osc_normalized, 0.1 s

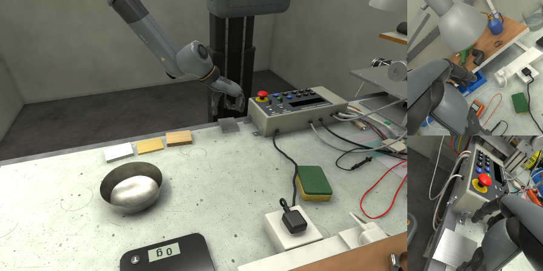R 332 -174 66, -3 3 -100, 25 97 2, 50, tips 17 1 124, 28 91 125, 6 44 75, -13 41 67. L 530 -33 438, 0 0 -100, -100 0 0, 96, tips 17 13 122, 29 -106 123, 6 -107 125, -18 -107 121. Camera 1016 -446 488, -79 21 -58, 28 96 -3

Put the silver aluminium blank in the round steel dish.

[0.001, -0.004, -0.054, 0.000, 0.000, 0.000, -0.03, 0.000, 0.000, 0.000, 0.000, 0.000, 0.000, 0.000, 0.000, 0.000, 0.000, 0.000, 0.000, 0.000, 0.000, 0.000, 0.000, 0.000, 0.000, -1.00, 0.000, 0.000, 0.000, 0.000, 0.000, 0.000, 0.000, 0.000, 0.000, 0.000, 0.000, 0.000]
